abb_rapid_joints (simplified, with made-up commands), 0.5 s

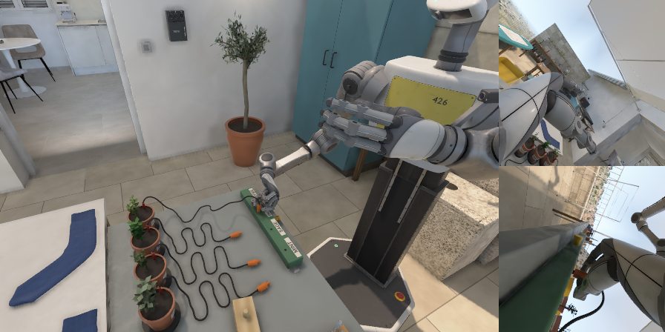R joints -18 22 5 93 -72 56 5, 474 -299 57, 94 18 -28, -17 98 4, 2, tips 18 38 121, 19 65 122, 7 48 67, -11 47 60. L joints 54 57 -25 125 -143 32 -45, 570 27 614, 13 -98 12, -98 -15 -15, 104, tips 9 10 133, 25 -112 135, 7 -113 135, -11 -113 131. Torso joints 776. Base. Camera 960 249 777, -51 -64 -58, -79 62 2
T_ROB_R: MoveAbsJ [-17.7,22.0,5.2,93.0,-71.9,56.2,4.6], v10, fine, tool0;
T_ROB_R: g_MoveTo 2.3;
T_ROB_R: Set_thumb [17.7,38.0,120.9];
T_ROB_R: Set_index [18.7,64.8,122.5];
T_ROB_R: Set_middle [6.6,48.4,67.4];
T_ROB_R: Set_ring [-10.8,46.5,60.0];
T_ROB_L: MoveAbsJ [53.9,57.1,-24.8,125.1,-143.3,32.1,-45.5], v10, fine, tool0;
T_ROB_L: g_MoveTo 103.7;
T_ROB_L: Set_thumb [8.8,9.9,133.1];
T_ROB_L: Set_index [24.9,-112.5,134.8];
T_ROB_L: Set_middle [6.5,-112.5,135.3];
T_ROB_L: Set_ring [-11.4,-113.2,131.3];
Set_torso [775.9];
Set_base [0.0,0.0,0.0];

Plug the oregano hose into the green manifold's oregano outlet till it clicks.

T_ROB_R: MoveAbsJ [-21.6,14.8,5.8,97.0,-76.6,44.1,5.8], v60, fine, tool0;
T_ROB_R: g_MoveTo 0.0;
T_ROB_R: Set_thumb [21.6,67.6,106.4];
T_ROB_R: Set_index [24.7,36.8,103.5];
T_ROB_R: Set_middle [6.6,48.3,67.5];
T_ROB_R: Set_ring [-10.9,46.5,60.1];
T_ROB_L: MoveAbsJ [54.2,57.0,-25.0,124.7,-143.2,32.1,-45.6], v10, fine, tool0;
Set_torso [774.9];
Set_base [0.2,0.1,0.0];
